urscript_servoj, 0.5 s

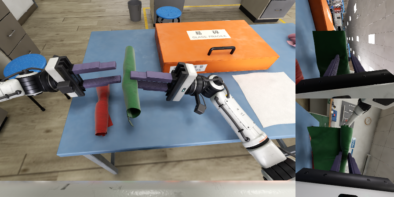R joints 22 23 -30 95 -52 63 -172, 414 40 159, -8 97 22, 2 -22 98, 24. L joints 64 63 -90 98 9 54 -31, 445 100 157, 9 -99 9, 0 9 100, 46. Torso joints 295. Base. Head 0 55. Camera 142 0 453, 57 0 -82, 0 -100 0
servoj([0.3801, 0.3929, -0.5213, 1.6518, -0.9015, 1.1015, -3.0105]) # right
rq_move(206) # right
servoj([1.1116, 1.1048, -1.5726, 1.7065, 0.1484, 0.9370, -0.5460]) # left
rq_move(164) # left
set_torso([0.295])
set_base([0.000, 0.000, 0.0000])
set_head([-0.0008, 0.9591])

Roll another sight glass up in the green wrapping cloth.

rq_move(222) # right
servoj([1.1097, 1.0467, -1.5574, 1.7387, 0.1491, 0.8450, -0.5462]) # left
rq_move(170) # left
set_base([0.000, 0.000, 0.0003])
